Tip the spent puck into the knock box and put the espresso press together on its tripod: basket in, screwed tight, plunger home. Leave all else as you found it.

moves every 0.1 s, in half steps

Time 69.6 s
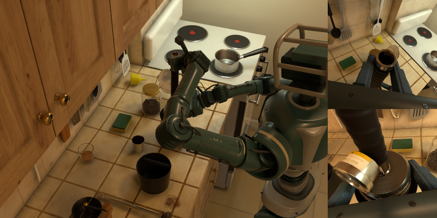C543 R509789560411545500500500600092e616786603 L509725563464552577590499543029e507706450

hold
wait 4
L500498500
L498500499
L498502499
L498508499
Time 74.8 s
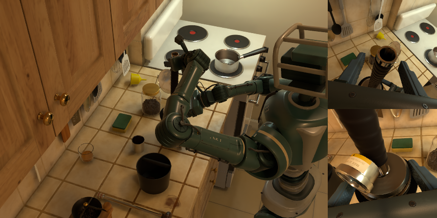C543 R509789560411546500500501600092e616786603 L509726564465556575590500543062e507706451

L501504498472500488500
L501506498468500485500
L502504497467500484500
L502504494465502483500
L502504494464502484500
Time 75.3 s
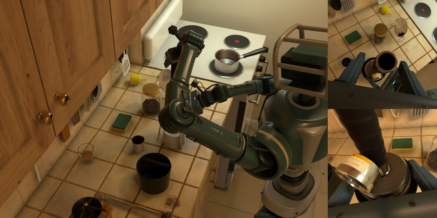C543 R509789560411546500501501600092e616786603 L510728563477582552591499542062e509701461

L502504494464500484500
L504502495466500485500
L504502495466500485500
L502502494466500485500
L502502494464500484500
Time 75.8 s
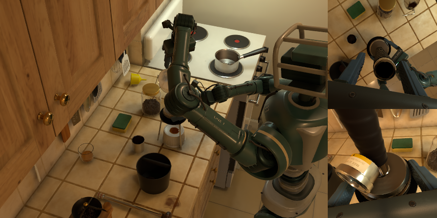C543 R509789560411546500501501600092e616786603 L510728561490597522591500542062e514698476

L502500494466498485500
L501500496470498486500
L501500496477500490500
L501500496485494493500
L502500497492462497500
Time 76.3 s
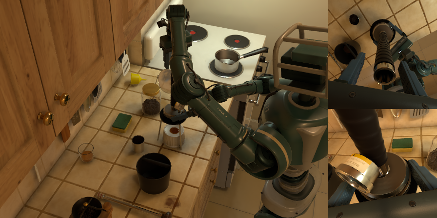C543 R509789560411546500500501600092e616786603 L511728560501600500588500547062e519699490

L501500498498430499500
L500498500502414501500e511484496
L500498500500410500500
L500498500500410500500
L500500500500410500500
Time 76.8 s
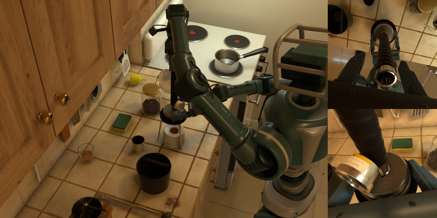C543 R509789560411546500500501600092e616786603 L511728560501600500526500596062e522696490

L501500498500412500500
L501500498499410502500
L501500498499410502500
L500500500500416500500
L500500500500448500500
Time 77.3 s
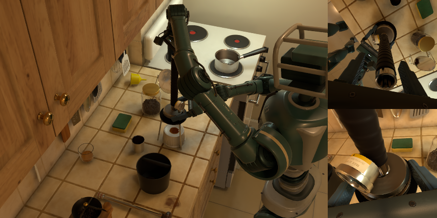C543 R509789560411546500500501600092e616786603 L511728560500600499449501586062e524693489

hold
hold
hold
L499504502501500498478
L495508503500500500460
L496506502500500500460
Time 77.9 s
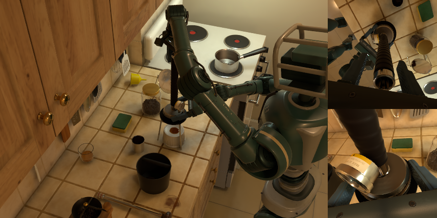C543 R509789560411546500500501600092e616786603 L510729561500600499447501585051e524693490

L500502500500500500460
hold
L500500500
hold
L501500498500508500500
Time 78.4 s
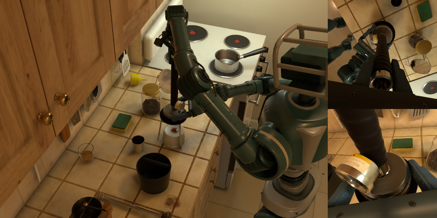C543 R509789560411546500500501600092e616786603 L510729561500600500447500585030e524694490

L501500498500542500500
L501500498498580499500
L501502498498596499500e493508502
L501502498498600499500
L502500497498602499500
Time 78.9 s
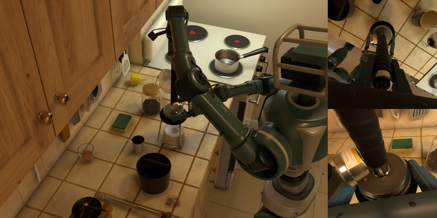C543 R509789560411545500500500600092e616786603 L510729561500600501513499599029e522695489

L501502496497600500500
L500502497497600500500
L500502497496600499500
L500502497497598500500
L501502496497598500500
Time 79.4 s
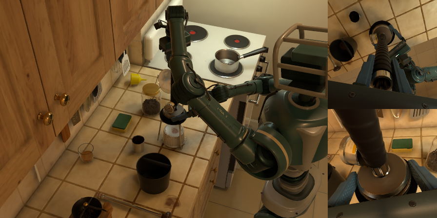C543 R509789560411546500500500600092e616786603 L510729561501600501583499555029e519699490

L501502496497600500500
L498502496496602502500e503498502
L498502496496602502500
L498502496496600502500e502500501
L498502496496600502500
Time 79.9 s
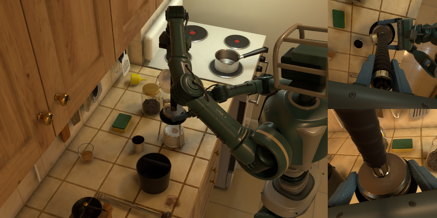C543 R509789560411546500500499600092e616786602 L510730561501600501589500455029e518700491

L498502496499598502500e503492502
L500502497499600502500
L500502497499600502500
L498502499497600500500e503496502
L497502498497600500500
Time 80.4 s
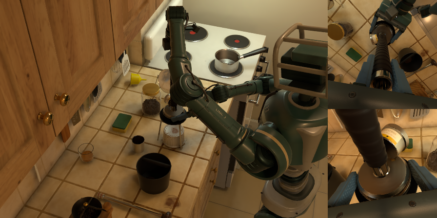C543 R509789560411546500500500600092e616786602 L510730561501600501516501401029e518700490

L498502499499600502500
L498502499499600502500e503498502
L498502499499600502500
L498502499499600502500
L498502499499600502500e498506506
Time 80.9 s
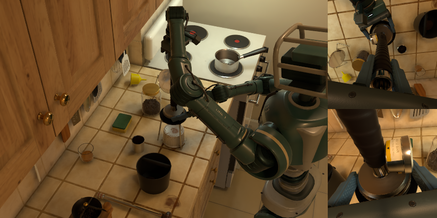C543 R509789560411545500500501600092e616786602 L510730561501600501436501423029e518701491

L498500499499592502515
L498500499499558502512
hold
hold
L503500500499492502500
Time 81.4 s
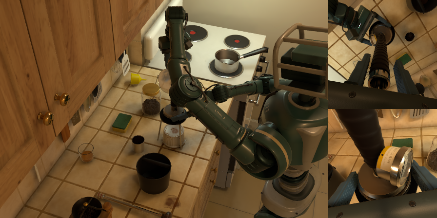C543 R509789560411545500500501600092e616786603 L510730561501600500405501467044e517702491

L501500498499458502500
L500500500500420500500
L500500500500402500500
L502500501500398500500
L500500500501398498500e508484496
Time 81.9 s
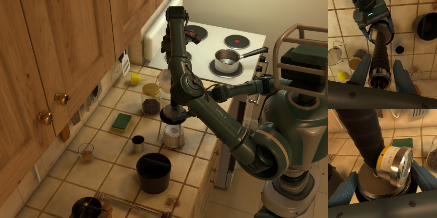C543 R509789560411545500500501600092e616786603 L510730561500600499448499415041e519700491

L501498498501398498500
L501498498500400500500
L501500498500398500500
L500500500500398500500
L500500500500398500500
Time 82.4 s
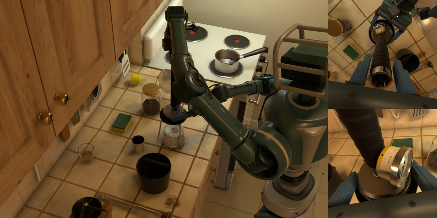C543 R509789560411545500500501600092e616786603 L510730561500600500532500405041e521697490

L500500500500398500500e512482497
L501500498500400500500
L501500498500400500500
L502500501502398501500
L500500500500398500500
